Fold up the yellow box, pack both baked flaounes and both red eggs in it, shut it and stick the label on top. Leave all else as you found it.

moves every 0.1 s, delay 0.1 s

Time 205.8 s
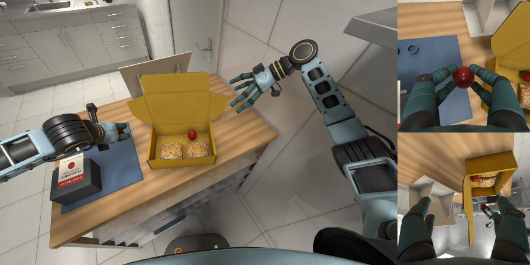C552 R535589364426567506489498401112t519434631i519566631m481566631r481434631e595579291 L430609334496580560597488523019t519517630i519481631m481477631r481521631e375562250 E494552

L568502520503509495500t500494498i500510497m500513496r500488496
L568502521503509495500i500511496m500514495r500486495
L566505521503508496500t499493497i500512496m500515495
L556518521502506497500r500486495
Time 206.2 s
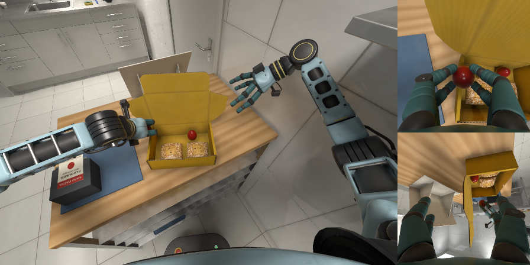C552 R535589364426567506489498401112t519434631i519566631m481566631r481434631e595579291 L456610341508578562598482511019t519517631i519481631m481478631r481521631e388572270 E494552

L544532520
L527542516
L514545512
L505540507
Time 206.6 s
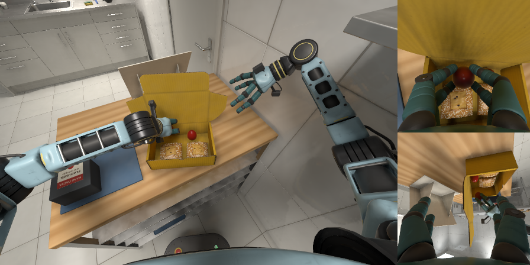C552 R534589364426567506489497401112t519434631i519566631m481566631r481434631e595579291 L471621348511578562598480507019t519517630i519482631m481478631r481521631e398579276 E494552

L501533504
L499526502
L499521501e504505500
L499513501
